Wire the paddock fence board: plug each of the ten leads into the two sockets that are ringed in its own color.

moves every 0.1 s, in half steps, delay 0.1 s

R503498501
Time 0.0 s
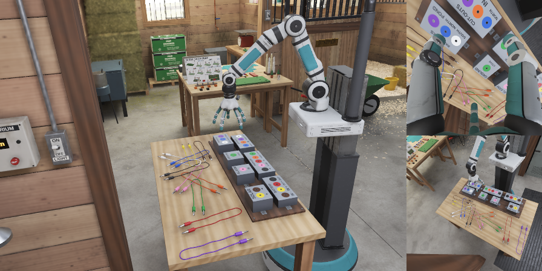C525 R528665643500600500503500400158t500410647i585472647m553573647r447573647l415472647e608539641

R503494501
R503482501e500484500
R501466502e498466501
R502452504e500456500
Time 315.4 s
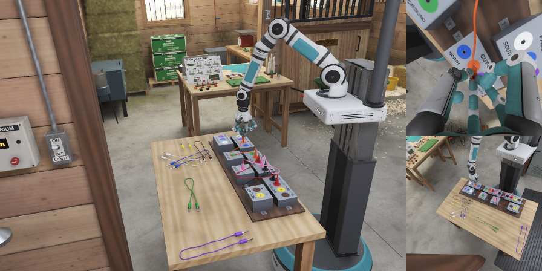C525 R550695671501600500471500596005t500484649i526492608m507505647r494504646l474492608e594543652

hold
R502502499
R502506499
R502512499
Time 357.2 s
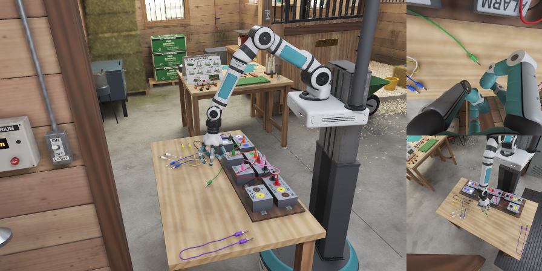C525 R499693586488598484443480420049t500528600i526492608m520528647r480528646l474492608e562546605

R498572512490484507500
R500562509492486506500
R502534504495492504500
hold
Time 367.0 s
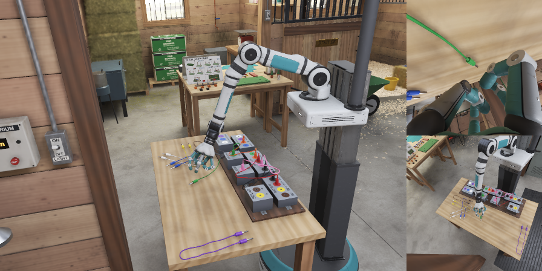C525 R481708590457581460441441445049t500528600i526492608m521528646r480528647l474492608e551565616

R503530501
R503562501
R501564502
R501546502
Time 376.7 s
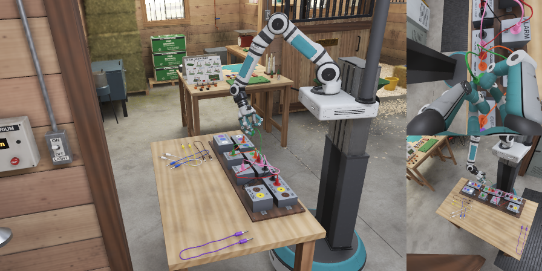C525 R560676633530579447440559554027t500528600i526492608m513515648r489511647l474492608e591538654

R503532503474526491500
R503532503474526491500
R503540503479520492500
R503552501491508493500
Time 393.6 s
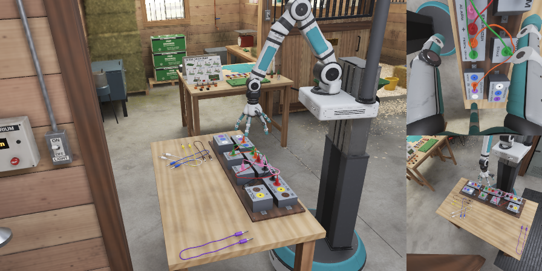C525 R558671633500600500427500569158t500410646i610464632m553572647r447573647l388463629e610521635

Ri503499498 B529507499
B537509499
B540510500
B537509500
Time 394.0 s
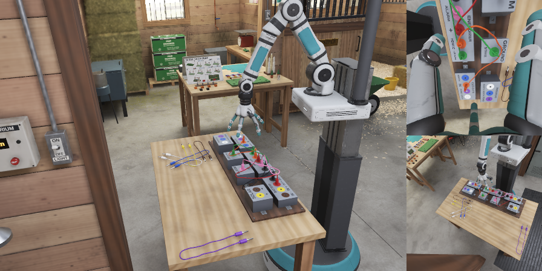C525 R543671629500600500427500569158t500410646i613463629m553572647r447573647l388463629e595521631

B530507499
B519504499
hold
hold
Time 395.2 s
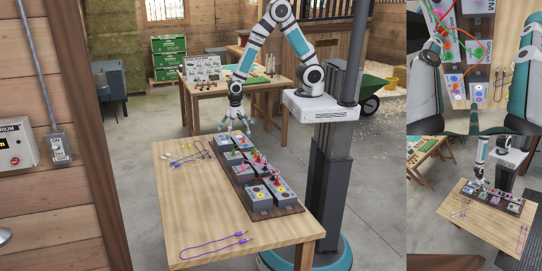C525 R534671627500600500428500569158t500410646i612464630m553572647r447573647l388463629e586521629

R484468509500530500500t500508500m496495500r504494500
R474470516500536500500t500510500m494492500r506492500
R468480521500538500500t500510500m494492499r506492499
R464492522500538500500t500508500m494492499r506492499
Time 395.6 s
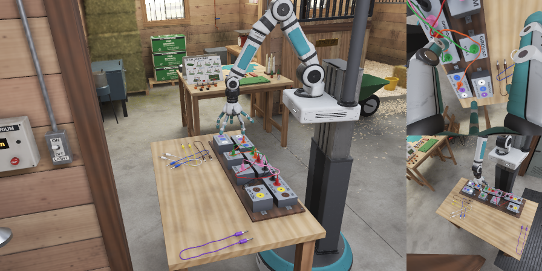C525 R529665630500600500448500585143t500421647i612464630m547564647r453564647l388463629e588520630

R461498521500536500500t500507500m494492500r506492500
R461502521500536500500t500505500m494492500r506492500
R461506521501536502500t500505500m493491500r507491500
R464510522501536502500t500506500m493491500r507491500
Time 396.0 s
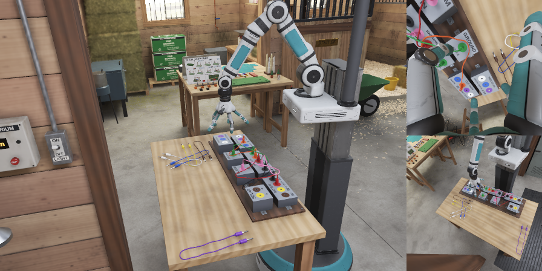C525 R520666634500600500473500596121t500429647i612464630m540554647r460554647l388463629e582523632

R464512522498538501500t500507500m493491500r507491500
R463514520498538501500t500508500m493491500r507491500
R463516520501536502500t500508500m493490500r507490500
R466518521501536502500t500508500m493490500r507490500
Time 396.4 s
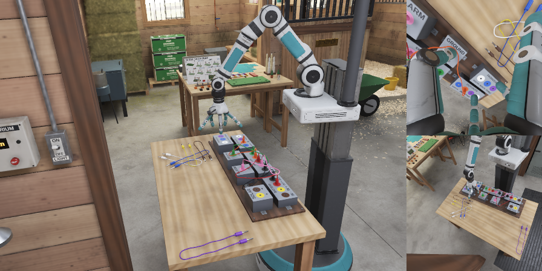C525 R512669638500600500498500600101t500437647i612464630m533545647r467545647l388463629e577527634

R468520521500536500500t500508500m493490500r507490500
R467522519500536500500t500508500m493490500r507490500
R469524518501536502500t500509500m493490500r507490500
R470526517501536502500t500510500m493490500r507490500
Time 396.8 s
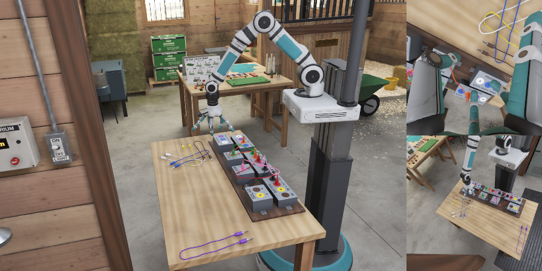C525 R504674642500600500526500597076t500447647i612464630m525534647r475534647l388463629e570532636

R472528516500536500500t500511500m493490500r507490500
R472530516500538500500t500512500m493490500r507490500
R474532516501538502500t500512500m495494500r504495500
R476534515501536502500t500512500m496495500r504495500
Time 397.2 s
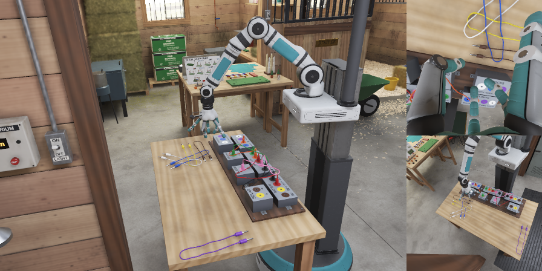C525 R497682646500600500556500583046t500462647i612464630m516522647r484522647l388463629e562541638

R478534514501536502500t500511500m497497500r503496500
R480536513500536500500t500511500
R483538512500536500500t500504498m497495498r503495498l500500501
R484540509501536502500t500514493i498501502m492488493r508489493l502501503
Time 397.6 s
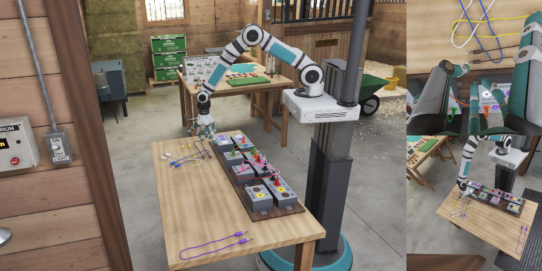C525 R492689648501600500574499567032t500474647i612464630m513519647r486519647l388463629e558547640

R488540507501536502500t500502500i501500499m501500500r500501500l499500500
R492542506498538501500t500505499i500500499m498497499r502498499l502501502
R493542505498538501500t500508496i498501501m496495496r504494496l503501503
R495542504501536502500t500498502i503499497m503504502r497504502l499500499
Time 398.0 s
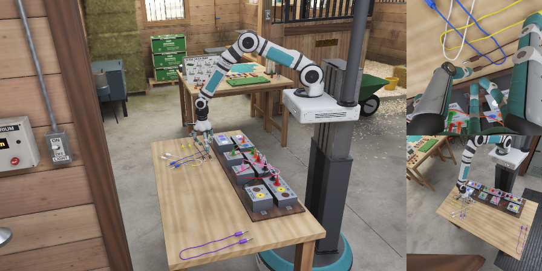C525 R489699649501600500590500543021t500480645i610464632m511514645r490515645l388464630e553555641

R497540503501534502500i502499498
R501524502500520500500i505498495r495507504
R503506501500506500500
hold
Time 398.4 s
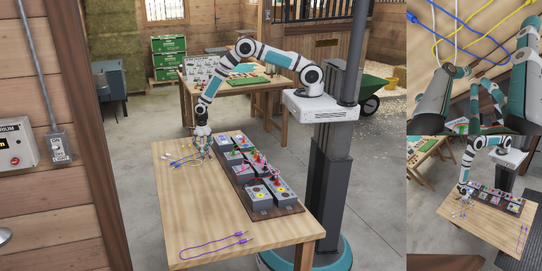C525 R488706650500600500597500525028t500478647i609464633m513518646r487518646l389464631e550562642

Ri502499498
hold
hold
Ri504499496
hold
hold
Ri502499498
hold
hold
Ri504499496
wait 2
R500532500
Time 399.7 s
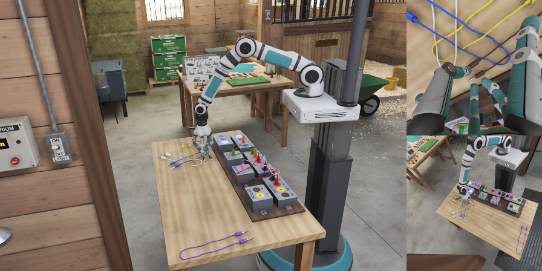C525 R489706650500600500597500525029t500477647i609465633m514518647r487518646l389464631e550562642

R500562500
R503566501500498500500
R503548501
R503532501
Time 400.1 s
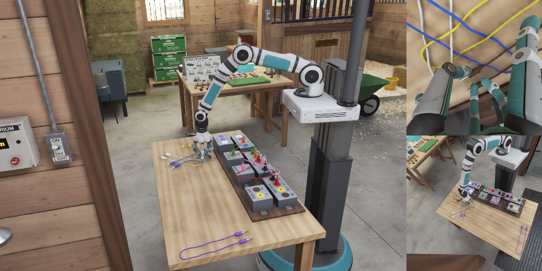C525 R489718650501600500597499526029t500477647i608465633m514518647r487518646l389464631e546572642

R503518501
R502508499
hold
hold
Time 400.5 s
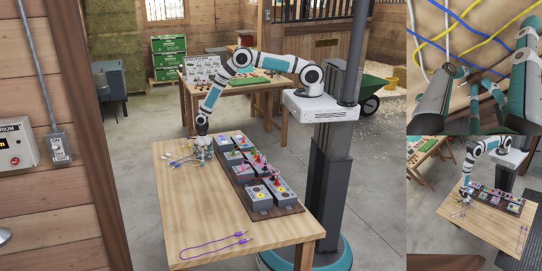C525 R489721650500600500597500526029t500478647i608465633m514518647r487518646l389464631e545574642

hold
hold
Rm499500500
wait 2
Rt500504500m498497500r502497500
Rt500505500m497496500r503496500
Rt500505500m497496500
Rt500505500m497495500r503496500
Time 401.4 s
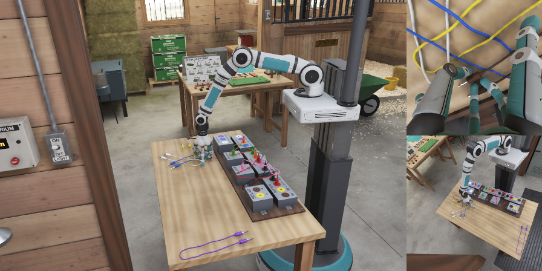C525 R489721650500600500597500526024t500480647i608465633m512517647r488516647l389464631e545574642

Rt500505500i504499496m497495500r503496500
Rt500505500m497495500r503496500
Rt500500499m499499500
Rt500513492i503499497m493490493r507490493l500500499
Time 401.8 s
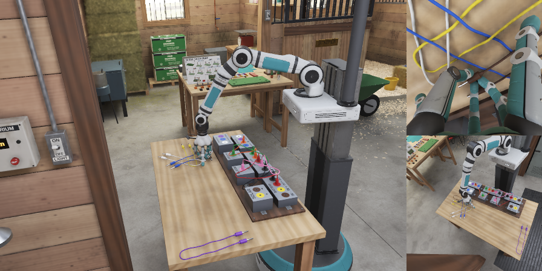C525 R489721650500600500597500526015t500485648i609465633m509513648r491513647l389464631e546574642

Rt500525482i500500499m486481484r513481485l502500502
Rt500533473i497501502m482475477r517476477l505501504
Rt500532474i495501504m484476478l506502505
Rt500531476i496501503m485476479l506502505
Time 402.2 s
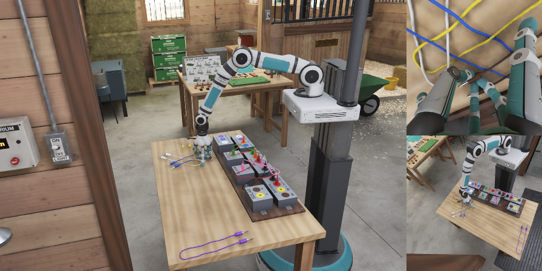C525 R489721650500600500597500526010t500487645i604466637m506511646r493511646l393465634e545574642

Ri498501502r515476479l506502505
Rm485475479
hold
R503490501
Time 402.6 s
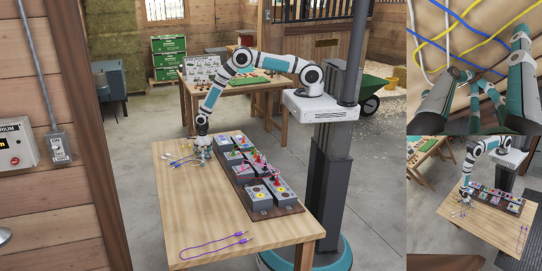C525 R489721650500600500597500526010t500487645i600467640m506511646r494511646l399467639e545574642

R503474501501500502500
R503452501500498504500t500530476i499500501m486475479r514475479
R503430501500496504500
R503410501502488504500
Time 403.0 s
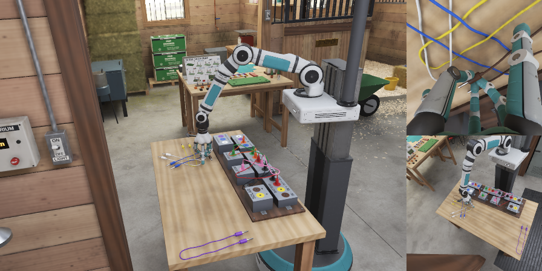C525 R489716650499600500596501527010t500487645i601467639m507511646r494511646l400467640e547569642

R503398503502474506500
R505394507502464506500
R504394509502464506500
R505392511502464506500
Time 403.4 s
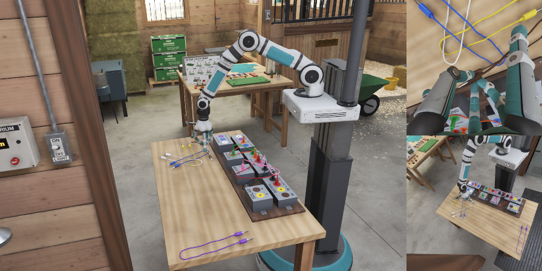C525 R489695650494600501590505543010t500487645i598468641m507511646r493511646l400467640e555552641

R506392515503464507500
R509392516506464508500
R509392516507466510500m487474479r513474479
R506394515507466510500
